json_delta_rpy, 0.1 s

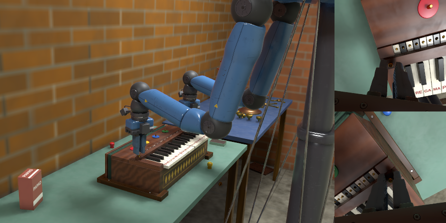R 480 -272 148, 0 0 -100, -43 -90 0, 15. L 473 165 162, 0 0 -100, -43 -90 0, 15. Base. Camera -230 1257 677, 46 -85 -27, -87 -48 4

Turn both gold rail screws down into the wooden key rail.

{"right": {"position": {"x": -0.7, "y": 0.2, "z": 0.6}, "rotation": {"roll": 0.0, "pitch": 0.0, "yaw": 0.7}}, "left": {"position": {"x": 0.4, "y": -0.1, "z": -1.3}, "rotation": {"roll": 0.0, "pitch": 0.0, "yaw": 0.6}}}
